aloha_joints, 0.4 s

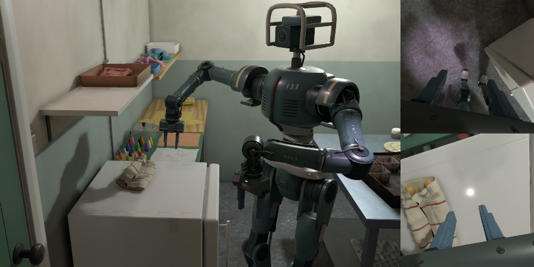R joints 55 98 -75 118 -99 69 -24, 314 -463 136, 5 -5 -100, -73 68 -7, 40. L joints 65 42 -66 96 72 -98 50, 483 215 156, 0 0 -100, 3 -100 0, 67. Torso joints 502. Base. Camera 1286 964 773, -59 -74 -32, -78 63 0
[1.126, 0.741, -1.155, 1.675, 1.259, -1.704, 0.871, 0.61, 0.966, 1.712, -1.311, 2.060, -1.728, 1.200, -0.420, 0.36, 0.502, 0.000, 0.000, 0.000]

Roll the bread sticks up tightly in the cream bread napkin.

[1.126, 0.741, -1.155, 1.675, 1.259, -1.704, 0.871, 0.61, 0.950, 1.494, -1.295, 1.823, -1.741, 1.230, -0.460, 0.33, 0.502, 0.000, 0.000, 0.000]
